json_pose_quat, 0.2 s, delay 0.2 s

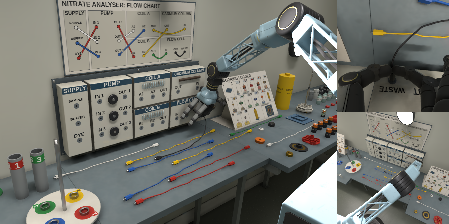R 882 -388 90, 29 -1 -96, 4 100 0, 0, tips 0 -14 158, 30 116 164, 0 9 161, -30 116 164. Base. Camera 12 701 652, 67 -64 -37, -68 -73 3
{"arm": {"position": [0.882, -0.388, 0.090], "rotation": [0.146, 0.018, 0.989, -0.004], "gripper": 0.000, "thumb": [0.000, -0.014, 0.158], "index": [0.030, 0.116, 0.164], "middle": [0.000, 0.009, 0.161], "ring": [-0.030, 0.116, 0.164]}, "base": [0.000, 0.000, 0.000]}

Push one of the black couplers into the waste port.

{"arm": {"position": [0.888, -0.383, 0.095], "rotation": [0.156, 0.014, 0.988, -0.003], "thumb": [0.000, -0.004, 0.153], "index": [0.030, 0.114, 0.165], "middle": [0.000, -0.006, 0.152], "ring": [-0.030, 0.113, 0.166]}, "base": [0.001, 0.000, 0.002]}
